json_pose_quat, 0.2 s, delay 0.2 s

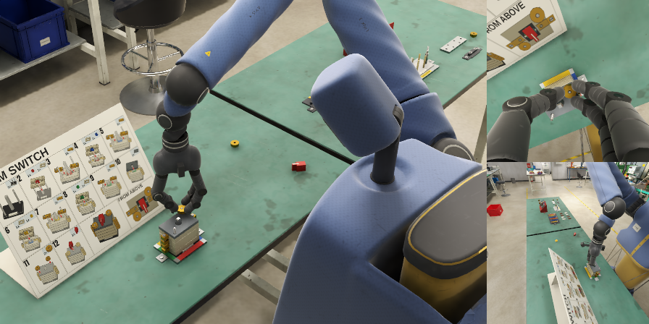R 557 74 108, 0 0 -100, -44 -90 0, 10, tips 0 -17 177, 15 16 179, -15 16 179. Base. Camera -477 835 1236, 57 -54 -62, -69 -73 0
{"arm": {"position": [0.557, 0.074, 0.108], "rotation": [0.001, -0.974, 0.228, 0.000], "gripper": 0.010, "thumb": [0.000, -0.017, 0.177], "index": [0.015, 0.016, 0.179], "middle": [-0.015, 0.016, 0.179]}, "base": [0.000, 0.000, 0.000]}

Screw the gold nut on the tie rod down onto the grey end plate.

{"arm": {"position": [0.559, 0.072, 0.107], "rotation": [-0.001, -0.807, 0.590, 0.004], "gripper": 0.007, "thumb": [0.000, -0.016, 0.176], "index": [0.015, 0.014, 0.178], "middle": [-0.015, 0.013, 0.178]}}
